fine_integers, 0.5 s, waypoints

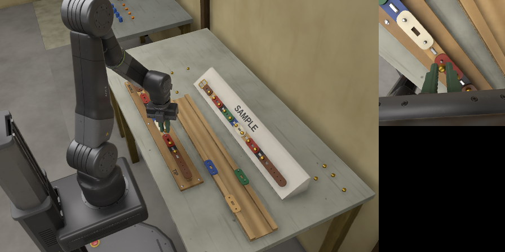R 345 140 73, 0 0 -100, 82 -58 0, 12. Base. Camera 83 -791 1020, 26 67 -70, 91 -41 -5
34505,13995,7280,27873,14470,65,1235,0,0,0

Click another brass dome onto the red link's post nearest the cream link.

34504,14030,4929,27868,14471,65,0,0,11,0
